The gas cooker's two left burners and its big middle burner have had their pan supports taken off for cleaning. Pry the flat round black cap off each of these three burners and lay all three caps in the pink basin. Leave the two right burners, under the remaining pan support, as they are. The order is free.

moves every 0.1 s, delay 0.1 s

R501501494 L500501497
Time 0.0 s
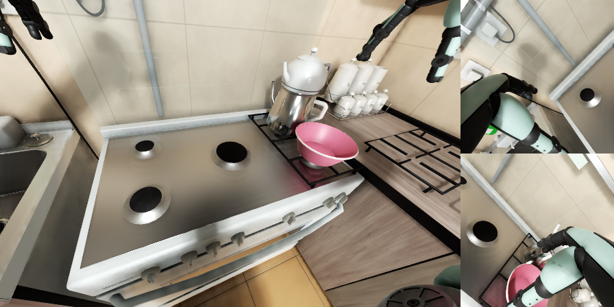C543 R563509316501600503463498593081t513490603i518589604m503590605e620519268 L435514315500600499537500407081t513510603i518411604m503410605e402504238

R501501493 L501499497
R506504499498499501500
R514510508497497501500
R521519516497495501500
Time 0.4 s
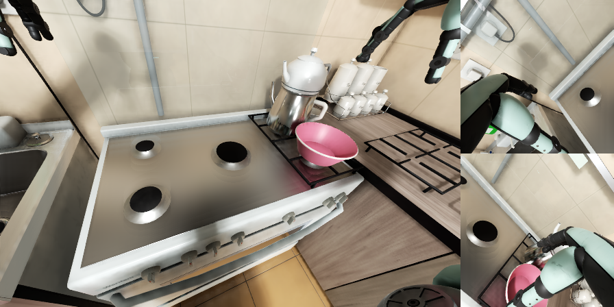C543 R566511319500600500461499592081t513490603i518589604m503590605e621522270 L435514315500600499537500407081t513510603i518411604m503410605e402504239

R524528523496492501500e503521513
R522538530495488500500e500526519
R515549535495484499500e496531524
R504559539495481498500e489532530
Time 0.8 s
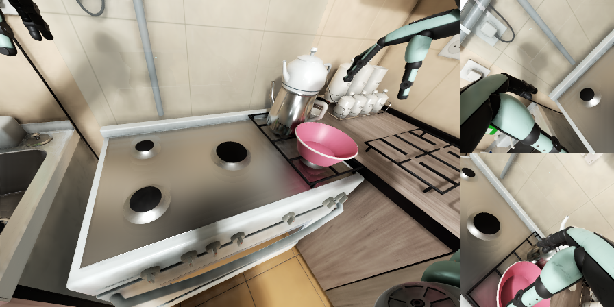C543 R574527334499600494445505584081t513490603i518589604m503590605e622536278 L435514315500600499537500407081t513510603i518411604m503410605e402504238

R489563539496477496500e481529535
R472564537497472494500e471526542
R456560533499468491500e457524552
R445553526501467489500e448522553
